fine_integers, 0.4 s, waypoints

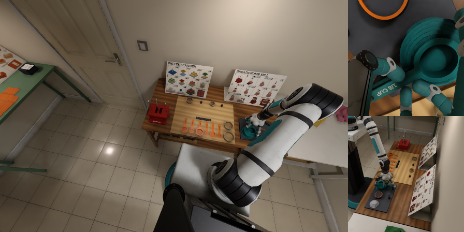R 573 -284 72, 4 -7 -100, -16 98 -7, 17, tips 0 -16 132, 96 -31 141, 10 13 133, -10 14 132, -100 -32 140. Base. Camera 5 205 963, 45 15 -88, 31 -95 0
57290,-28368,7155,-2573,30966,-1101,1705,0,-1649,13198,9591,-3076,14129,984,1317,13285,-970,1351,13198,-9964,-3211,14018,0,0,0

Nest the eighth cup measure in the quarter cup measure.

57343,-28346,6737,-2498,30975,-1121,244,0,-1338,12936,9561,-3059,14147,989,1149,13177,-876,1107,13051,-10275,-3284,13762,-14,19,1
